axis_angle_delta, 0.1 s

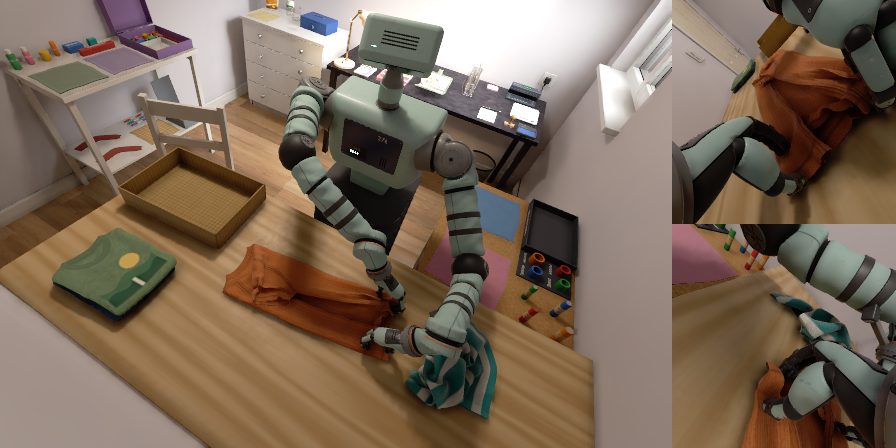R 394 251 14, 0 0 -100, 17 98 0, 37, tips 13 15 104, 18 64 105, 3 65 105. L 524 281 14, 1 -1 -100, -23 97 -1, 36, tips 13 -16 104, 17 -64 105, 3 -65 105. Base. Camera 873 245 794, -62 -24 -75, -49 86 12

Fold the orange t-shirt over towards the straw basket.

right position: 0.0 -0.2 -0.4; rotation: 0.82 0.39 0.42 0.2; gripper: 0.8; thumb: 0.2 2.2 -0.5; index: 0.0 -1.4 -0.3; middle: 0.0 -0.8 -0.2
left position: 0.1 -0.1 -0.3; rotation: 0.79 0.60 -0.11 0.4; gripper: 0.9; thumb: 0.2 -2.1 -0.5; index: 0.0 1.4 -0.3; middle: 0.0 0.7 -0.1
base: 0.0 0.0 0.0
